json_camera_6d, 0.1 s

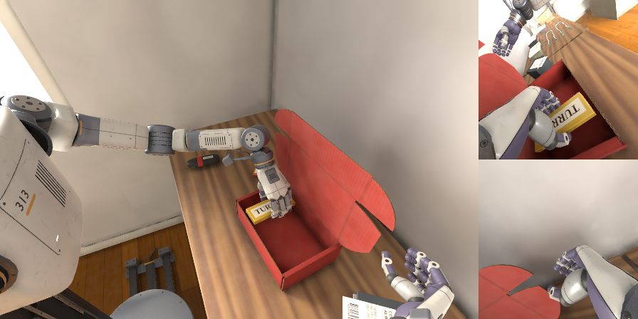R 313 190 484, 1 -47 89, 100 -4 -3, 32, tips 15 23 124, 21 70 125, 4 71 126, -12 71 122, -27 73 109. L 94 147 770, 6 74 67, -46 -58 68, 49, tips 15 -11 125, 21 -76 126, 4 -76 125, -12 -76 121, -28 -91 109. Camera 735, -6 -72 -69
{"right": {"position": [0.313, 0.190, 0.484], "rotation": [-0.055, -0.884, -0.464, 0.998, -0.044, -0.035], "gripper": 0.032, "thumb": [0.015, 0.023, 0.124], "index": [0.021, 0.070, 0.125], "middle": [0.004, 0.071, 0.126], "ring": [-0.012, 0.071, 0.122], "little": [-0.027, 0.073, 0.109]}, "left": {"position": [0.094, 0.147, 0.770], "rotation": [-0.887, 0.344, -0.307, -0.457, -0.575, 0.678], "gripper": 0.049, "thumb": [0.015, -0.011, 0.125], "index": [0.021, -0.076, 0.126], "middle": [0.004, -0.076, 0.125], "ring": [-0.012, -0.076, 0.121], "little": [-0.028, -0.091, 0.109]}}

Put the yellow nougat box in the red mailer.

{"right": {"position": [0.313, 0.190, 0.484], "rotation": [-0.056, -0.884, -0.464, 0.998, -0.045, -0.035], "gripper": 0.032, "thumb": [0.015, 0.022, 0.124], "index": [0.021, 0.070, 0.125], "middle": [0.004, 0.070, 0.126], "ring": [-0.012, 0.071, 0.122], "little": [-0.027, 0.073, 0.109]}, "left": {"position": [0.096, 0.156, 0.777], "rotation": [-0.891, 0.345, -0.295, -0.449, -0.574, 0.684], "gripper": 0.035, "thumb": [0.016, -0.025, 0.123], "index": [0.021, -0.067, 0.124], "middle": [0.004, -0.073, 0.124], "ring": [-0.012, -0.075, 0.121], "little": [-0.028, -0.091, 0.109]}}
